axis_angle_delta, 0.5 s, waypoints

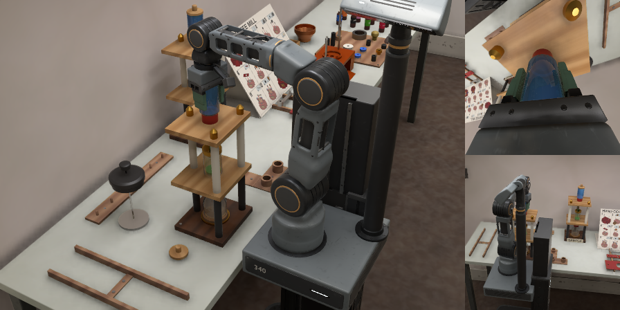R 18 -292 1246, 0 0 -100, 97 -24 0, 52. Base. Camera 1143 478 2006, -70 -44 -57, -51 86 -3

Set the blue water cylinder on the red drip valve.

rotation: 0.74 -0.14 0.66 0.3; gripper: 6.4
base: 0.0 0.0 0.0
